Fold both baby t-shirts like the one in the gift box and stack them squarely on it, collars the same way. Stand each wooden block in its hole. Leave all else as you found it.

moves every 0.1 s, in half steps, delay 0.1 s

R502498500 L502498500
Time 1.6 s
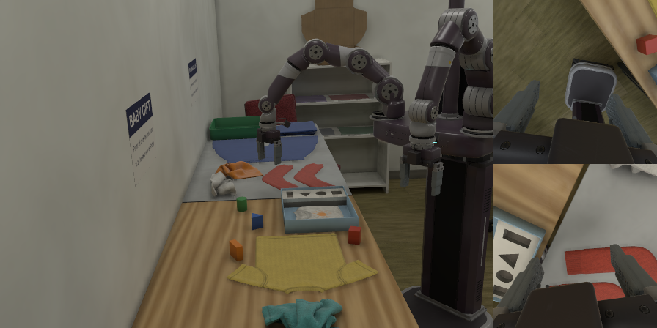C516 R518644739501600500440501580094e565536733 L622629597500600500441500580094e652514621

B501502497
B504509491
L504500498 B508518482
B513528472
B517536463
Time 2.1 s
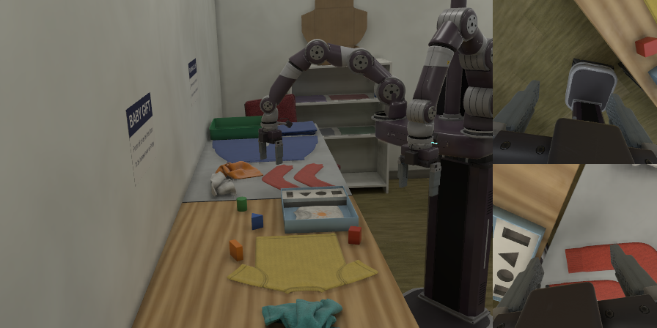C516 R522644739501600500444501583094e569536731 L618629592501600500445500583094e650514614

B521543455
B524549448
B527554442
B529558439
B531561436
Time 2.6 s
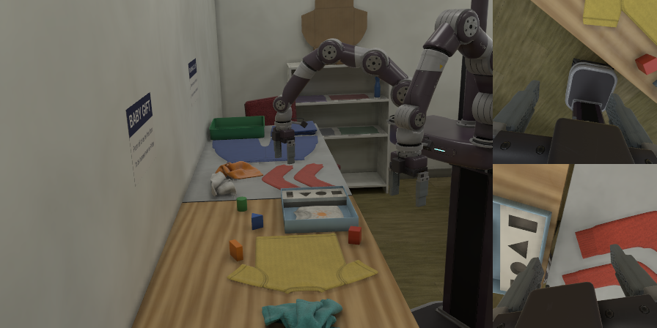C516 R537644738501600499462501592094e581536721 L603629575501600500462500592094e638514591

B532563434
B532563434
B531561436
R502498500 B529557439
B527553443
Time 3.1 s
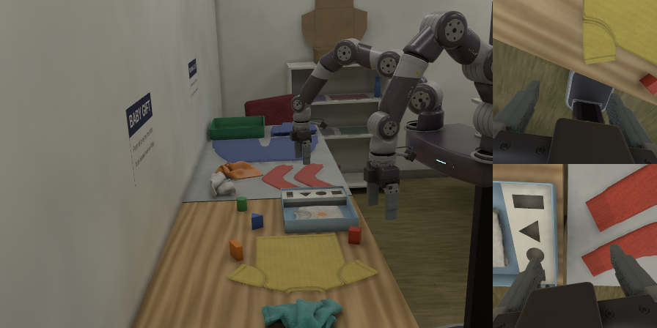C516 R554644732501600500485501599094e593536706 L580629558501600500485500599094e618514566

B524549449
B521543455
B517536463
B513527471
B508519480
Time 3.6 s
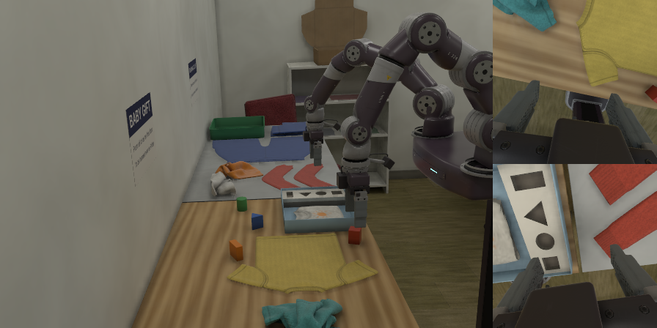C516 R565644726501600499500501600094e599536695 L563630551501600500500500600094e602514553

B504509491
B507502498
B518499500
B533500500
B543500501
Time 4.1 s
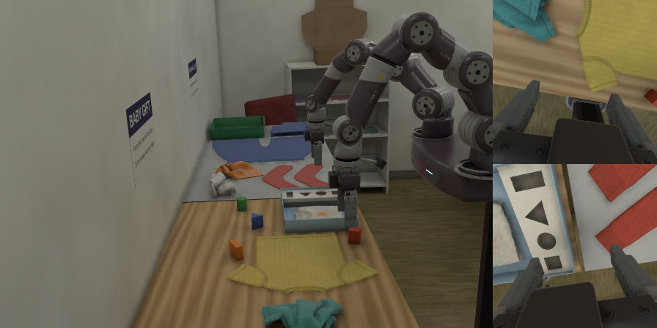C516 R560643727500600499502501600094e593536694 L556629551500600500502500600094e593514552

B547500501
B541500501
B530500500
B515500500
hold
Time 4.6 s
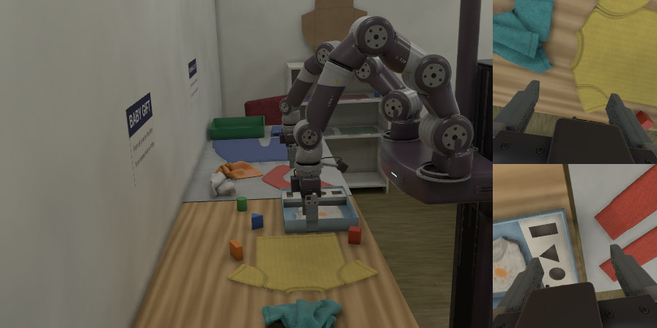C516 R540644727501600499502501600094e575535694 L535630551501600500502500600094e575513552

hold
hold
hold
hold
hold
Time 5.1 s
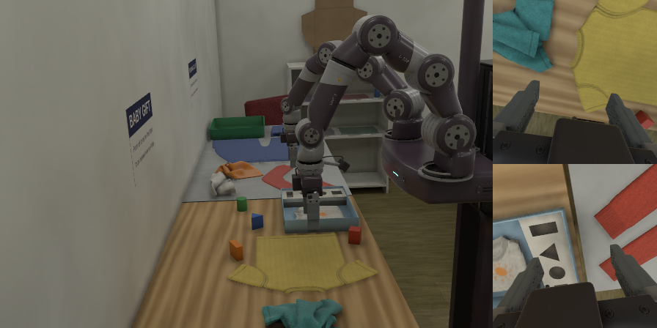C516 R540644727501600499502501600094e574536694 L536629551501600500502500600094e575514552

hold
R508496490500486500500 L510500500500514500500
R508498480500472500500 L514506500500528500500
R510500470500466500500 L520510502500534500500
R513500464500466500500 L524510502500534500500
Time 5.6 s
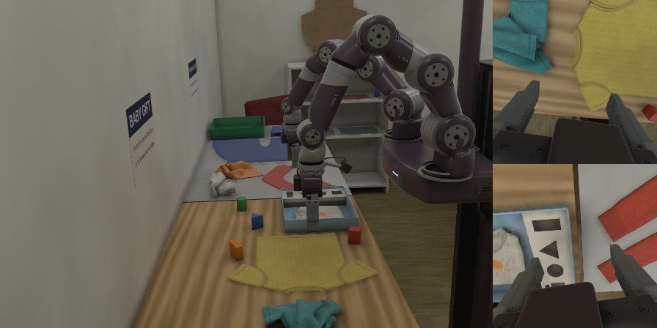C516 R542644723501600499485501599094e575534692 L539631551501600500518500598094e575514552

R517498462500466502500 L528510504500534500500
R519500458500466500500 L532512505500534502500
R519500452500466500500 L536516505502534500500
R521500448500466500500 L534516505502534500500
R521500448500466500500 L536516505500534500500
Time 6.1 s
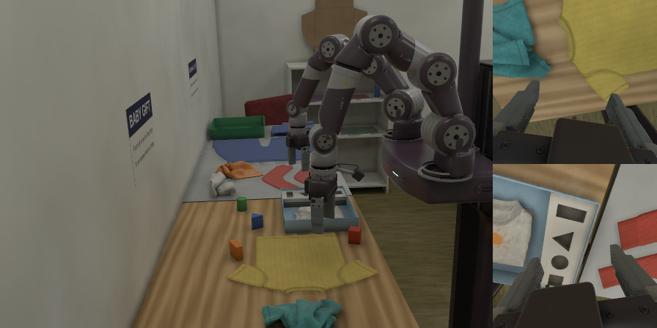C516 R546645712500600500455500589094e576529687 L547634553500600500548500588094e576514553

R523500446500466500500 L540518505500534500500
R523500444500468500500 L540518507500534500500
R523502444500468500500 L540516507500534500500
R523502444500466500500 L540518507500534500500
R523500444498466500500 L540518505500534500500
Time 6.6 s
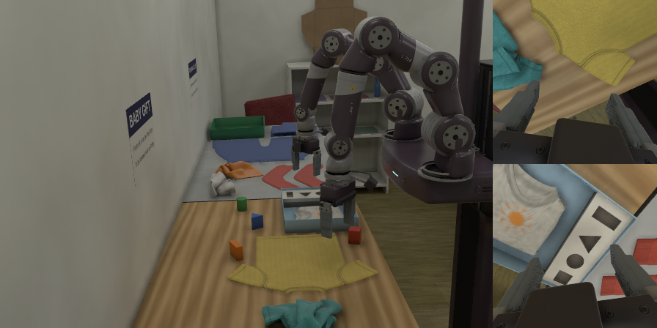C516 R552645697500600500430500571094e577525680 L557639555500600500573500568094e577515555

R521500446498466500500 L538516505500534500500
R521500450500466500500 L536516507500534500500
R521502452500466500500 L536516507502534500500e500508506
R517500454498468500500e500498486 L532514505502534500500e510510504
R517500458498468500500e496496490 L530512504500534500500e516512504
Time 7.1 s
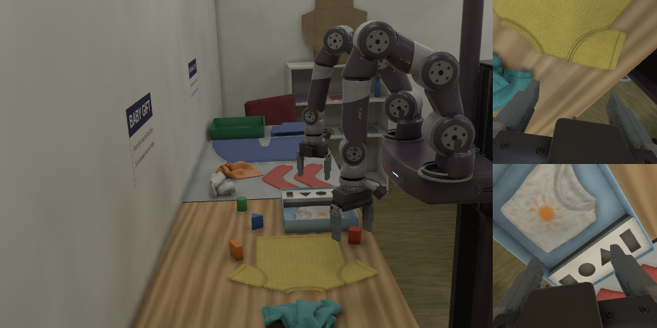C516 R557646684500600500411500546094e577522673 L566644557500600500591500541094e577518556

R515500464500466500500 L526510504500532500500
R512500470500466500500 L522508504500532500500
R510500476500468500500 L518506504500532500500
R506500486500480500500 L510504502500520500500
R504498496 Le522506498
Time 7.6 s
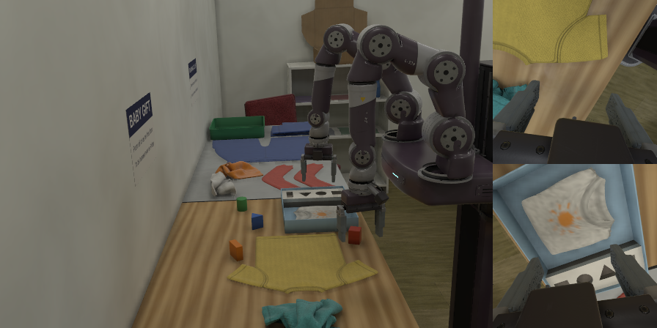C516 R560646677500600500402500520094e576521669 L571646558500600500599500515094e579520557

hold
Re500500500 Le516502498
hold
hold
Le508500498
hold
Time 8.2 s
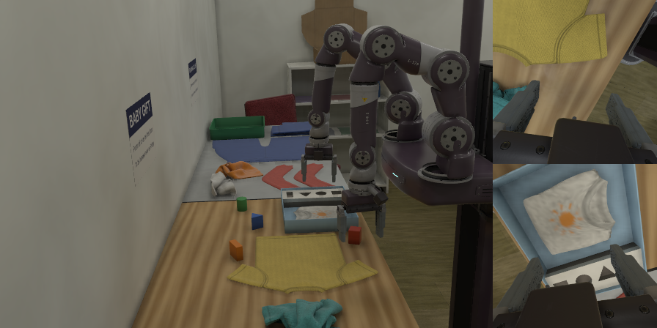C516 R560646677500600500402500519094e576521669 L571646558500600500599500515094e581520557

R504500486500498500490 L504502502500496500491
R505504466500496500500e496500492 L506508508500490500500e514510508
R505510444500494500482 L510516514500486500487
R507514428500492500500 L514520520500486500500
R507514420500492500491 L516524524500486500492
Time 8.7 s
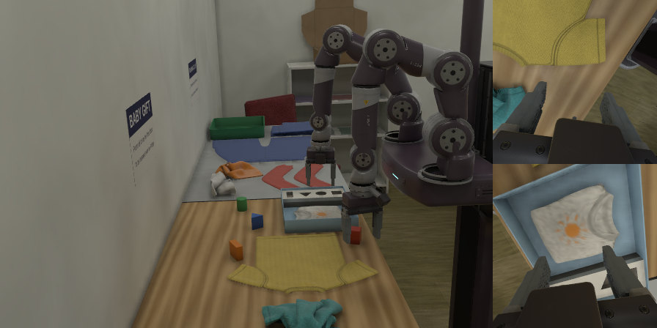C516 R561648667500600500401500515074e573522663 L572650561500600500597500524076e582523560

R509516418500492500500 L518528528500486500500
R509520422500492500492 L520530530500486500491
R509522426500492500500 L520530530500486500500
R509524428498494500491 L520532530500486500491
R509528428498494502500 L520534528502484502500
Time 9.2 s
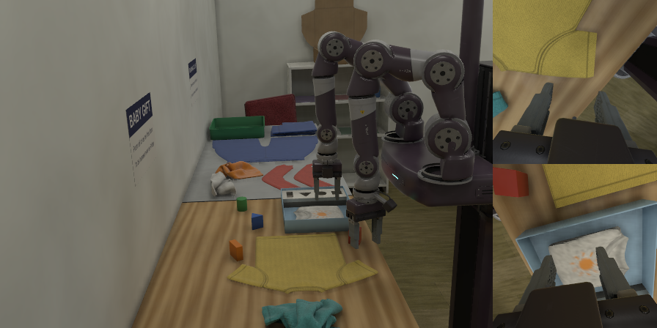C516 R563655647500600501400500509048e568528647 L577658569501600499593500536050e579531569

R511532432498494502492 L518534526502484502491
R513536438498494500500 L514534524502486500500
R509536450498494500492 L512534518502486498491
R507538464498494500500 L508532512502486500500
R506540480 L506532506500490500500
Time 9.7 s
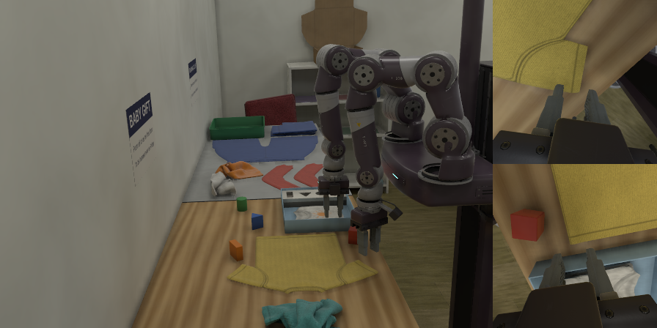C516 R565664633500600500400500503032e565537632 L580667574501600499587500549032e577540576

R504540492 L502532504
R502540498 L502532500500498500500
R500542500 L502532500
R500538500 L502530500
R502532500 L502526500
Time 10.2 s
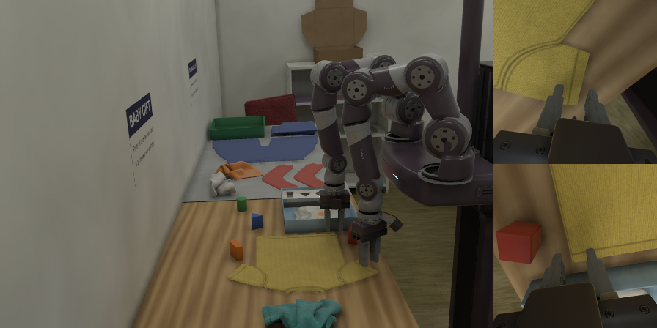C516 R565675632500600500400500503032e560548630 L580676575501600499586500551032e574549579

R504520500 L504516498
R502508500 L502506500
R502500500
Re629504534
Re629502534
Re627504534
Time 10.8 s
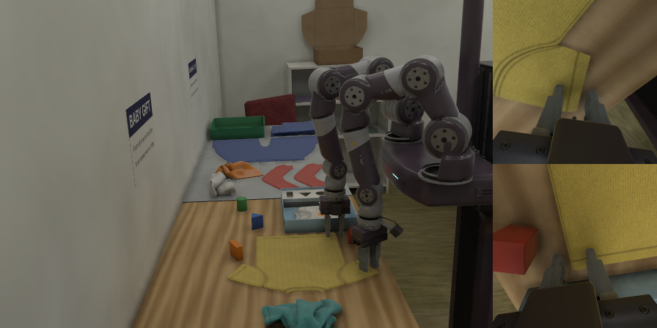C516 R566678632500600500400500503032e559551630 L581679575501600499586500551032e573552579

Re627504534
Re627504534
Re627504534
Re627504534
Re627504534 L502498500
Re627504534
Re627504534
Re627504534
Re627504534
Re627504534
Re627504534
Re627504534
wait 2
R500504500 L502502500
R500508500 L502504500
R500508500 L502506500
R500506500 L500506500
R500504500 L502504500
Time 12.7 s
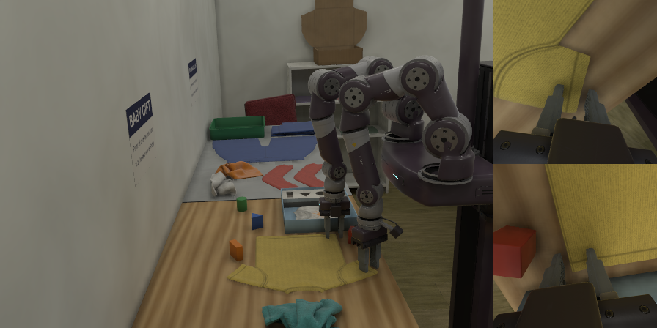C516 R565680632500600500400500503032e559553630 L581680575501600499586500551032e573553580

R500504500500498500500
hold
hold
R500504500500500500494 L500502500502500500494
R498504500500500500489 L498502498502500500488
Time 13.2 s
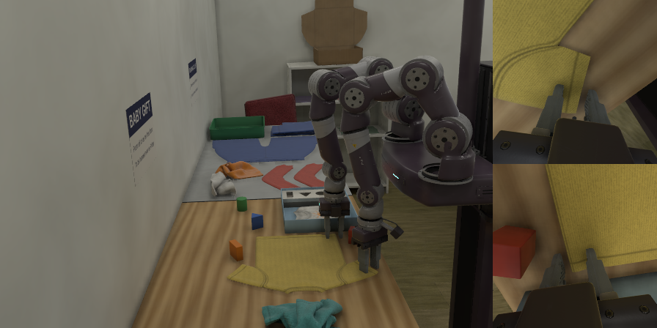C516 R565680632500600500400500502032e559553630 L581680575500600499586500551031e573553579

R498504500 L498502496
R498504502500500500494 L496502496500500500495
R496504502 L496502498
R496504500500500498495 L496502498500500500495
R494504500 L496502498
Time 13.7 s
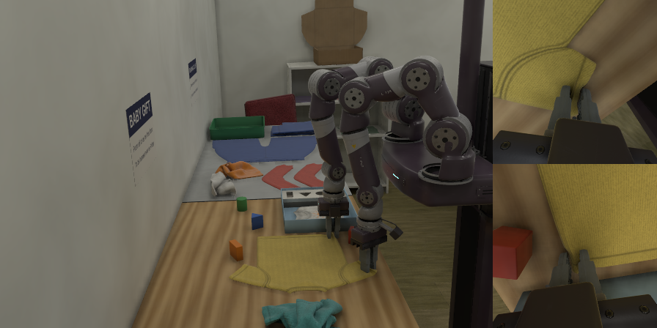C516 R564680632499600500400499502009e558553630 L580680574500600500586500551009e572553578

R496502500500500500497 L496502498500500500497
hold
R500504500500500500506 L498502498500500500506
R500504500498500500497 L500502498500500500497
R498504500498500500497 L500502498500500500497
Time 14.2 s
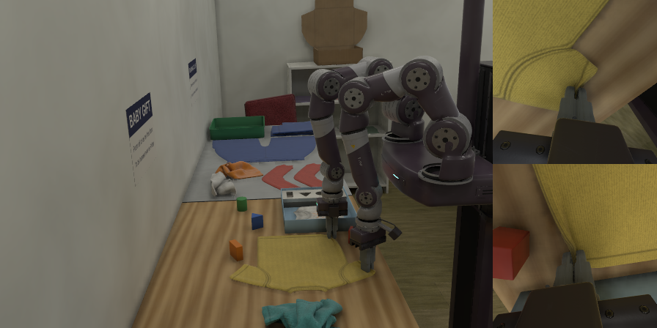C516 R563680632500600500400500502009e558553630 L579680574500600500586500551009e572553578

hold
L500502500
R500504500500500500495 L500502500500500498495
hold
L500502500500500500500
